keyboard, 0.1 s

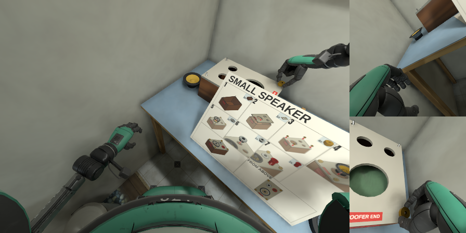R 447 371 425, 1 100 -1, -28 1 96, 11, tips 16 27 124, 16 62 125, 6 44 72, -10 41 65, -21 40 59. L -176 534 247, 15 91 39, -35 41 -84, 46, tips 15 -17 124, 21 -77 125, 4 -77 125, -13 -77 121, -27 -79 109. Base. Head 0 50. Camera 528, -1 83 56, 100 1 0

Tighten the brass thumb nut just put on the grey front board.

R> z5 thumb 0 -3 0 index -1 2 0
